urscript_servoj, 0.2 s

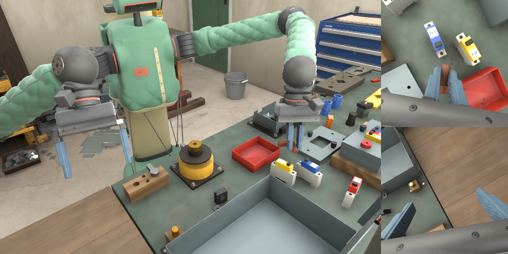R joints 85 45 -58 95 -118 95 45, 923 -314 200, 55 -5 -83, -9 -100 0, 110. L joints 112 39 -110 86 -79 67 18, 943 208 78, 29 -15 -95, -45 -89 0, 15. Torso joints 466. Base. Camera 1376 -282 539, -78 31 -54, 40 91 -6
servoj([1.4777, 0.7925, -1.0166, 1.6556, -2.0672, 1.6653, 0.7902]) # right
rq_move(1) # right
servoj([1.9465, 0.6828, -1.9214, 1.5071, -1.3815, 1.1670, 0.3211]) # left
rq_move(221) # left
set_torso([0.466])
set_base([0.000, 0.000, 0.0000])

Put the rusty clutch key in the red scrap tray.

rq_move(0) # right
servoj([1.9492, 0.6837, -1.9234, 1.5131, -1.3842, 1.1674, 0.3352]) # left
rq_move(255) # left
set_base([0.000, 0.000, 0.0001])
